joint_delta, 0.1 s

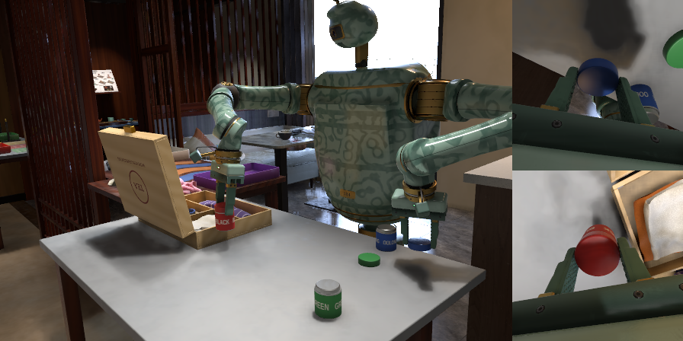R joints 106 15 -108 80 -114 86 -129, 573 -65 113, 15 -1 -99, -18 -98 -1, 50. L joints 108 81 -121 130 -118 90 -137, 302 333 56, -22 -9 -97, 37 -93 0, 50. Torso joints 283. Base. Camera 1170 835 437, -61 -77 -21, -78 63 -5

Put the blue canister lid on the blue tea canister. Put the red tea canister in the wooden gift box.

R523547497544502512512490 L517504515514507530497490 B500500500
